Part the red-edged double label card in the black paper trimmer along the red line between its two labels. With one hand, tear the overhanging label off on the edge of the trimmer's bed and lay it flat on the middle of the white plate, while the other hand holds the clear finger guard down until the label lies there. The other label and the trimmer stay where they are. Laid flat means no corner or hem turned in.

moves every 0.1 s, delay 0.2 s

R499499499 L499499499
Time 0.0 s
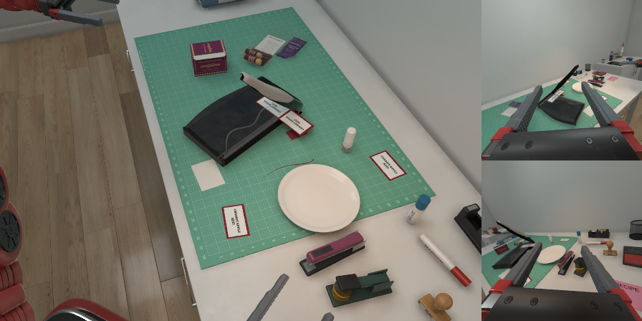C552 R526661307558507581576533444080e443638264 L425629461597507476476501403080e335608436

hold
L500501499
Re499502499 L500503499e501504500
R500498499e498504498 L500505499e501507500
Re497505497 L499507499e500510500
R500498499e497506496 L499510499e500512500
Re496507496 L499512499e500514500
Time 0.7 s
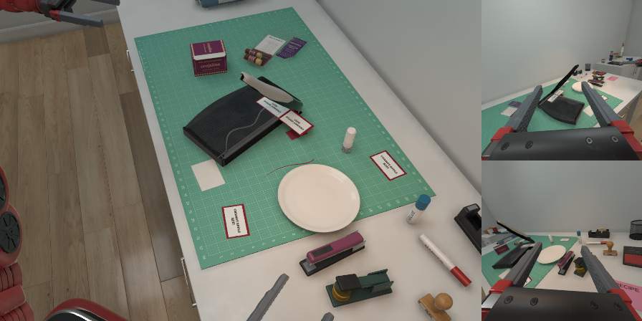C552 R526661308557507582576533444080e442638264 L425630460597507476476501403080e335609436

Re496508495 L499514499e500516501
Re496508495 L499516499e500518501
Re496509494 L499519499e500520501
Re495510494 L499521499e501522500
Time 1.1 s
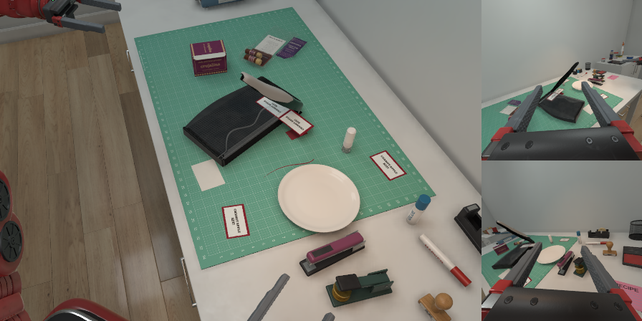C552 R527661307558507581576533443080e441640262 L425634460597507476476501403080e335613436

Re496511494 L500522499e501524500
Re496511494 L500524499e501526500
Re496511493 L500525499e501527500
Re497511494 L499526499e500528500
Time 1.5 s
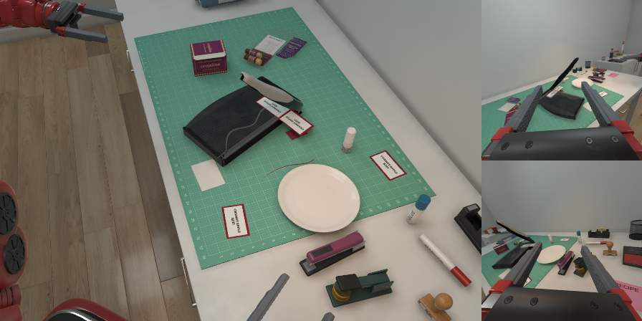C552 R527661308558508581576533443080e440643260 L425640460597507476476501403080e335620436

R499498499e497511494 L499527499e500528500
Re498512494 L499528499e501529500
Re498515496 L499529499e501530501
Re498517496 L500530499e501530500
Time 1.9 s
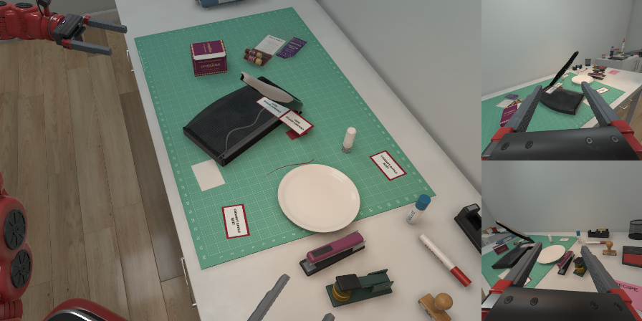C552 R527661307558508581575533443080e439647258 L425650460597507476476501403080e335629436

Re498520497 L499530499e501530500
Re499519497 L499526500e500527500
Re499519497 L499526500e500527500
Re500518496 L499525499e500527501
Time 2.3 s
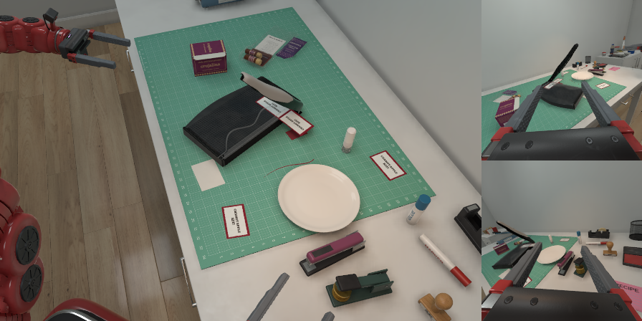C552 R526661308557508582576533444080e438652257 L425660460597507476476501403080e336639436

Re501518496 L499527499e500528500
Re501518496 L499527499e500528500
R499500499e501518496 L499526499e500528500
Re502518496 L500525499e500527500
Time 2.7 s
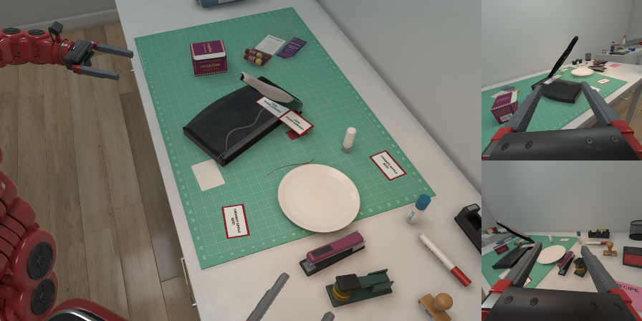C552 R527660308558508581576533443080e438657256 L425669460597507476476501403080e335647436

Re502517496 L500523500e500526501
Re503517495 L499522500e499525501
Re503515496 L499520499e499523501
R499500500e503513497 L499518499e500520500
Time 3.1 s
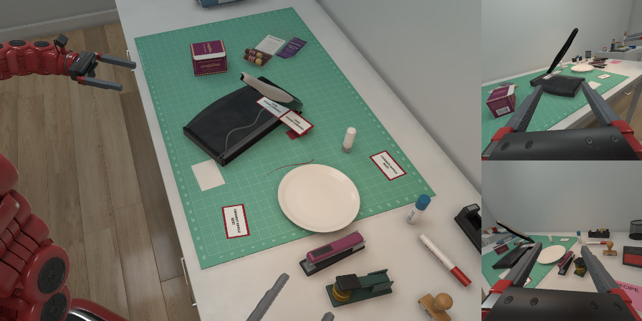C552 R526661308558508581576533443080e438663254 L425676460597507476476501403080e335656436

Re502511497 L500516499e501518500
Re502510498 L500515499e501516500
Re502509498 L500513499e501514500
Re502507498 L500510499e500511500
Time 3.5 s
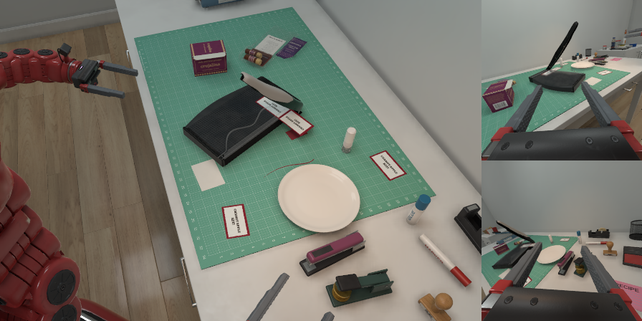C552 R526661308558508581576533443080e439667253 L425684461597507476476501403080e335663436

R499500499 L499507499
L499505499
hold
hold
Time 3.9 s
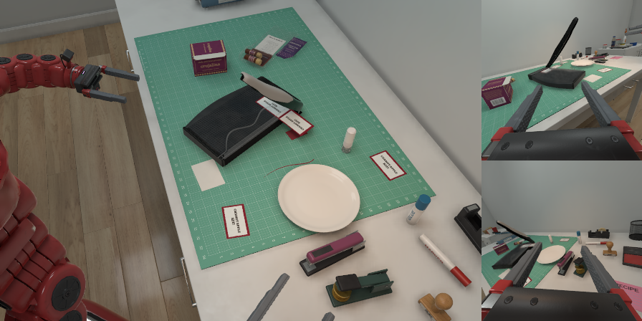C552 R527661308558507581576533443080e439669252 L425688460597507476476501403080e335667436

hold
hold
R498506508503503498460e493515507 L504499498500500503460
R496512518506506496460e486530516 L509499497501501506460
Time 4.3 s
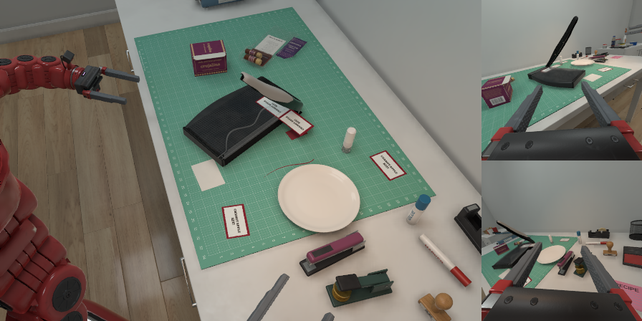C552 R526661307558507581576533444080e439669252 L425689460597507476476501403080e335668436

R494520532509510494460e477547531 L516500496501502510460
R492523540511513493500e471553543 L520501495502502513460
R491525549513515494460e466550551 L525501493502502514460
R490526552514516495500e465544555 L528501492503502514460
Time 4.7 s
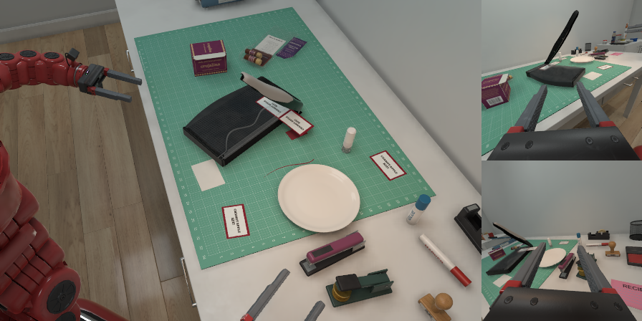C552 R526666314563500578573534441057e436677256 L429689460596514475475500403053e337664437

R490527556513517498500e468537555 L529501491503502513469
R490528558513516501500 L530501490503502512500
R491527555512515504500 L530501491503501511500
R491525553511513506500 L529499490503501509500
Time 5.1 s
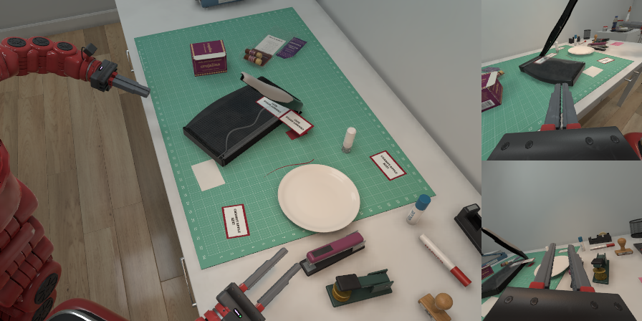C552 R523674332575485564564540434025e425692273 L438689457592529473472499404000e344653439

R492523551510512508500 L528498490503501508500
R493522550509511510500 L527498490503501507500
R494521550508511511500e504518543 L528499490502501506500
R495522554508510514500e505517553 L529499489502501505500
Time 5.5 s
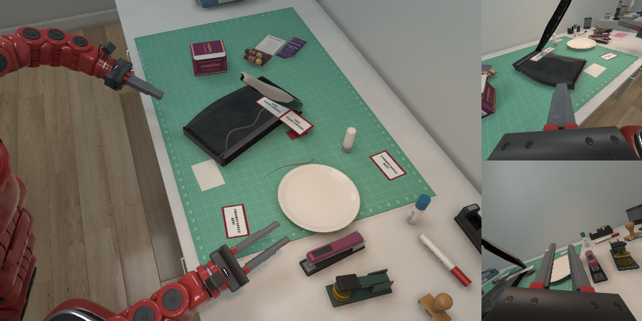C552 R521682350584482551552552432025e420702288 L447690455588539473471498404000e353646440

R496525558508510517500e506514562 L531499488502501505500
R496525563508508521500e512506564 L533498486502501505500
R496523565507507523500 L534498485502501504500
R497518563506505524500 L533498484502500504500
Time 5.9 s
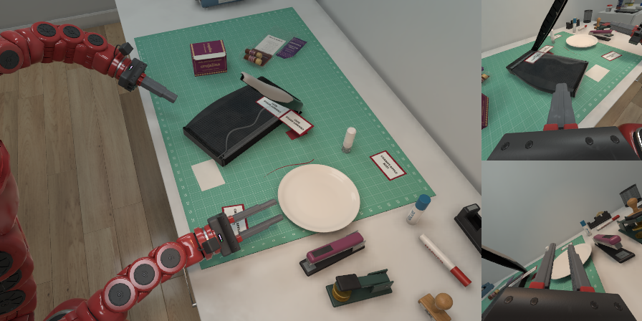C552 R520688367592490539535565433025e422708304 L457690451585545472470499405000e363641439

R498517559505503525500 L531499484502500503500
R499513556505500525500 L528499485501500503500
R500511553505498525500e521483555 L527500485501500502500
R501510550506495525500e521481550 L526500486501499502500
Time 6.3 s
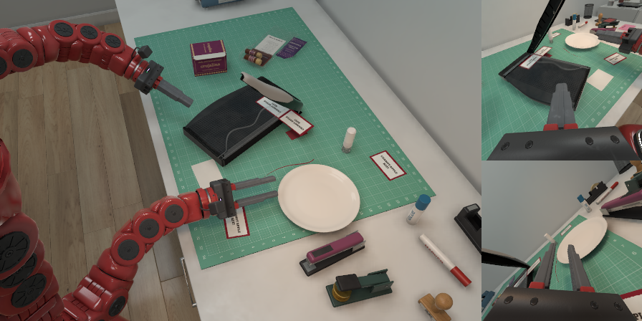C552 R520695387593512534513576436025e428707324 L468690447582550473469499405000e373638437

R502508547506494524500e522480545 L525501486501499502500
R503508544507492523500e524481538 L524501486
R504506543508490521500e529482530 L523502486501500502500
R504505541510488520500e530484523 L523503486501500502500
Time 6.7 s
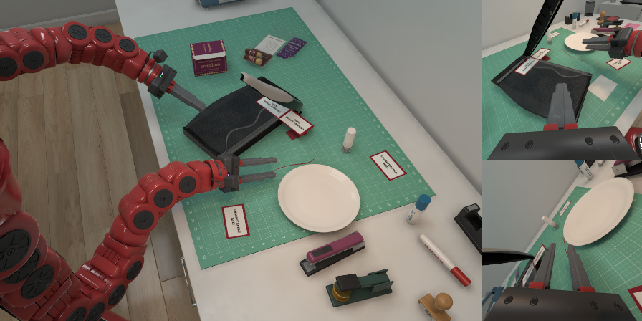C552 R521699403585534539494581442025e434701341 L476690442581552473469499405000e381636435

R504504540511487519500 L523504486501500502500
R505503538513487517500 L522505487
R505502537515487515500 L522505487501500502500
R505502535517487512500 L521506486
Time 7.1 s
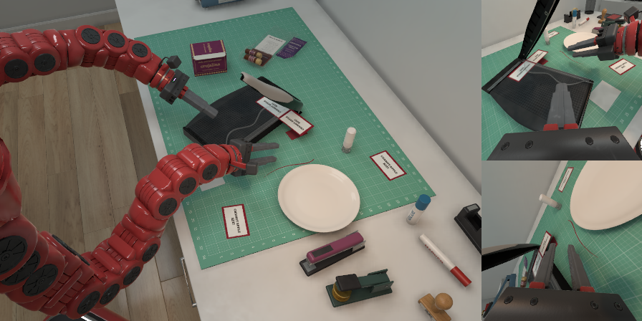C552 R522701415572546551483584448025e443696350 L483691439580554473469499405000e389636432

R506500534519487510500 L520507487501501502500
R506499529519489507500 L518507488
R505500523517491506500 L515507491501501501500
R504499516514494503500 L511505493
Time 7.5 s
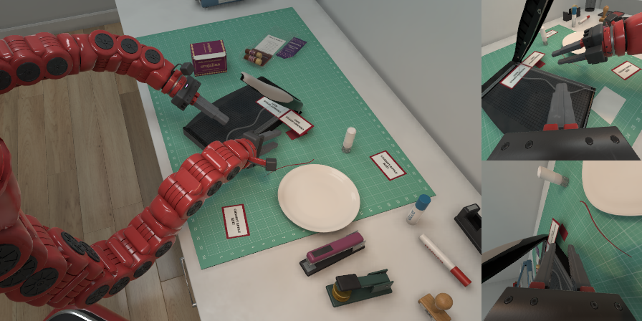C552 R524702429555545571477589461025e451694352 L491694434579556473468499405000e396636430

R503499511510496502500 L507504495
L504501496
R500499502503500500500
R500498500
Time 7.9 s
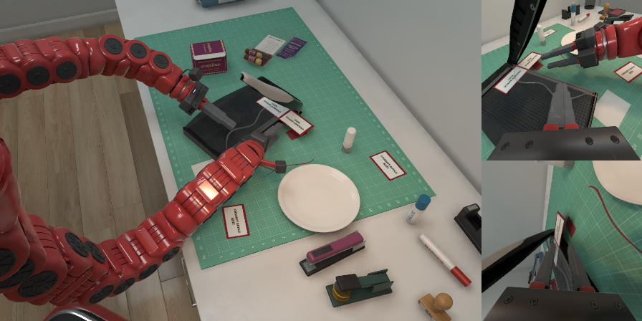C552 R525702435547536580475593473025e456696351 L495696432578557473468499405000e401638428

R499498499501500500500 L499498500500500500500
hold
R500499499
hold
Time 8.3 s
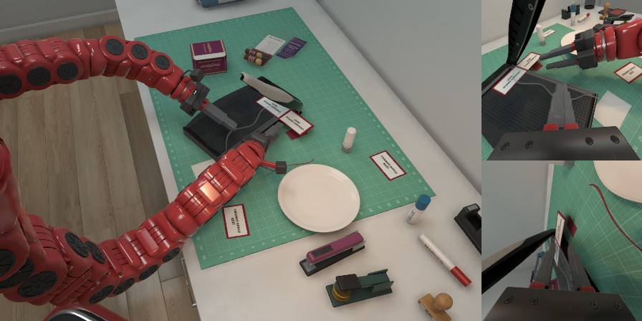C552 R525702436547534581475594475025e456696351 L496697432578557473468499405000e402638428

hold
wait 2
R498497499 L498497499
hold
L498497499
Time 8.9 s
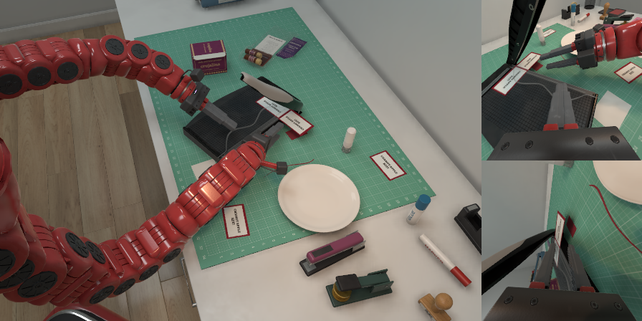C552 R525702435547534581475594475025e456696350 L496696432578557473468499405000e402638428

L498498499
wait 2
L499499499
L500504500
L501510501
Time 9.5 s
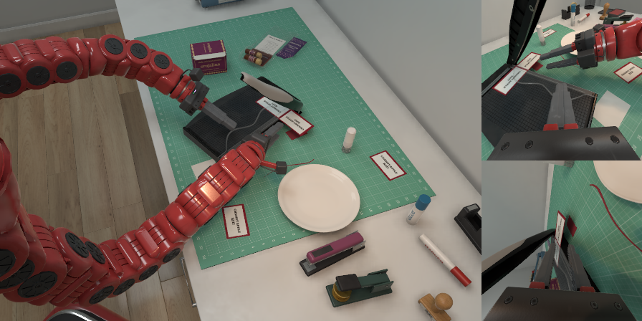C552 R525702435547534581475594475025e456696350 L495696432578557473468499405000e401638428

L501513502
L500513503
L500511502
L499509500
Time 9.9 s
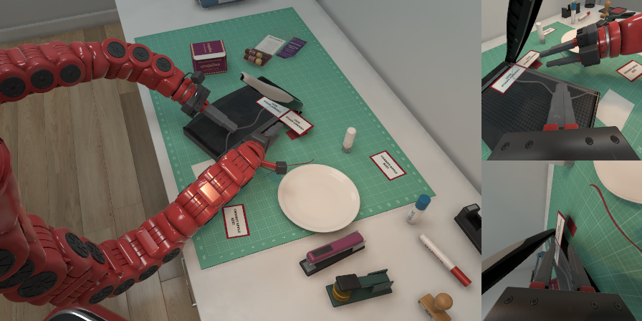C552 R525702435547534581475594475025e456696350 L496699432578557473468499405000e402640428

L499508499
L498506499
hold
hold
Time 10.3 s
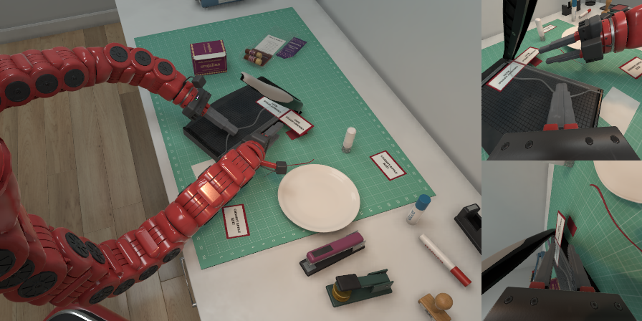C552 R525702435547534581475594475025e456696350 L496702433578556473468499405000e403644428

L498502500500500501500
hold
hold
hold
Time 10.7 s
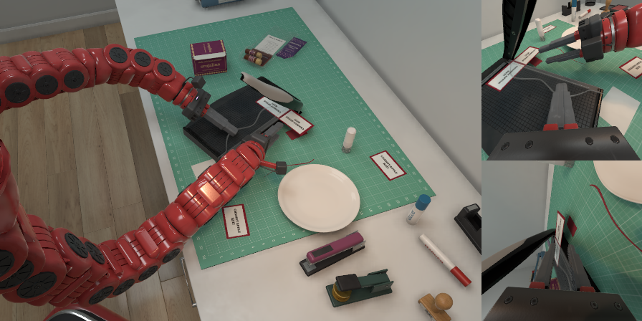C552 R525702435547534581475594475025e456696350 L496703433578556473467499405000e403645428

R503501507501500499500 L499503499
R507503515502500497500 L499505499
R512506525503500496500 L499507499
R514509531504500496500 L499508500
R516508533504500496500 L498509500
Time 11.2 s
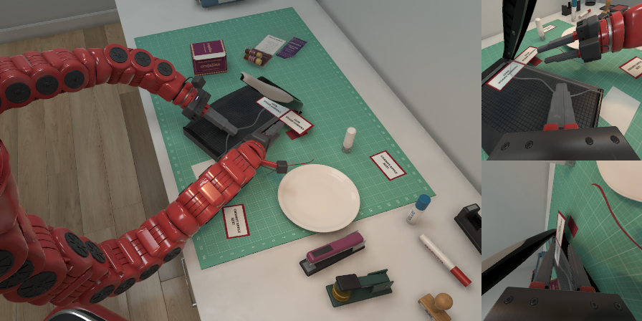C552 R526702437547533582476594476025e457696351 L496703433578556473467499405000e403645428

R516509532503500497500
R515507528
R513506523501501498500
R510503516
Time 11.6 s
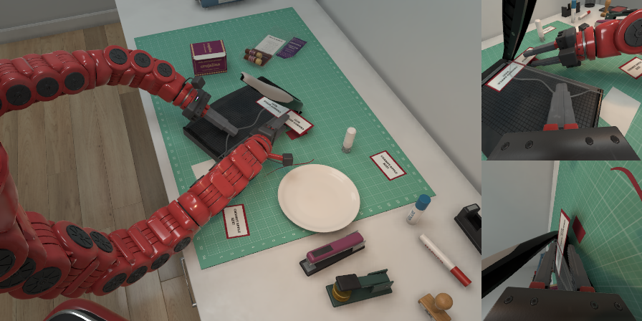C552 R531705447548527583481596480025e462695357 L496703433579555472467499406000e403646428

R506503511
hold
hold
hold
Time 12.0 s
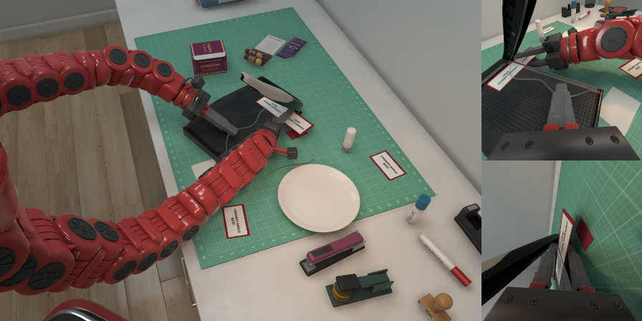C552 R534706453549526583482597481024e466693361 L496703433579555472467499406000e403646428

R501500503500500500476
hold
hold
hold
hold
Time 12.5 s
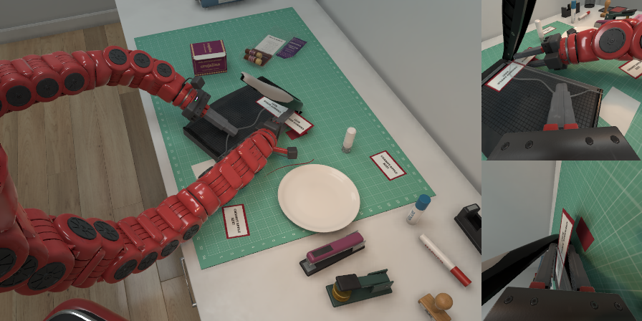C552 R535706454550525583482597481022e466693362 L496703432579555472467499406000e403647428

hold
R500502500499499500500
R500504500498499498500
R500506500496498496500
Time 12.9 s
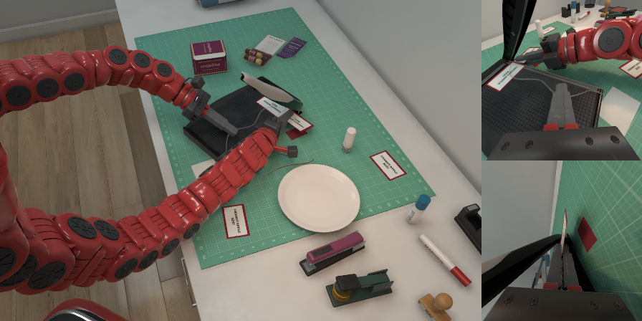C552 R535706454550525583483597482002e466693362 L496703433579555472467499406000e403647428

R500508500495498495500
R500510500494498494500
R500512500494498494500
R500514500494498494500
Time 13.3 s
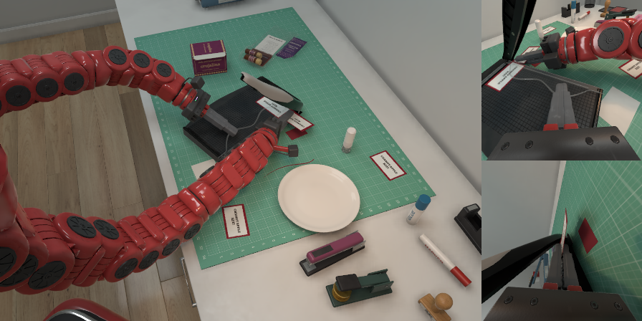C552 R535706454549524583488597479002e466693362 L496703432579555472467499406000e403647428

R500516500493498495500
R500517500493498496500
hold
hold
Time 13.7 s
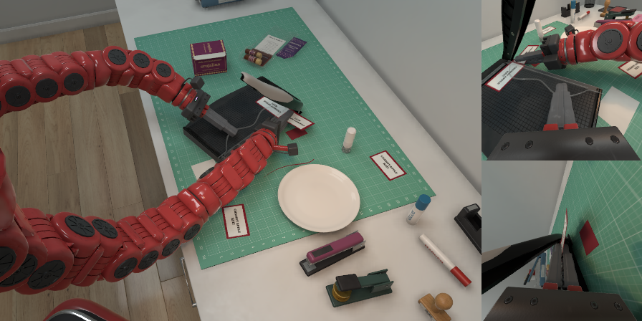C552 R535706454550523584496597476002e467693362 L496703432579555472467499406000e403647428

hold
L500510502
hold
hold
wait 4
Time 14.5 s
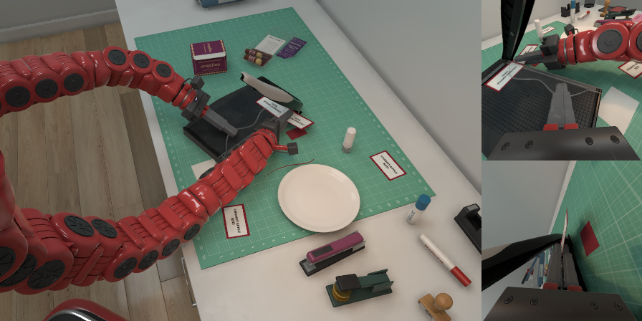C552 R535706454550522584498597475002e467693362 L496703432579555472467499406000e403647428

hold
hold
hold
hold
R501497494500501501500 L497509501
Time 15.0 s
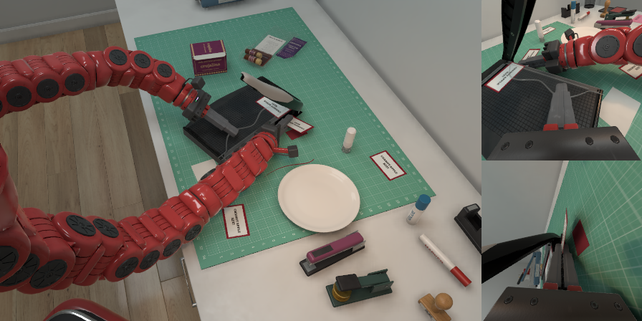C552 R535710454549526583497596472002e467693362 L496703432579555472467499406000e403647428

R504496487500502504500
R507492477500504507500 L498508501
R508489468499506510500e497499487
R507484459498509512500
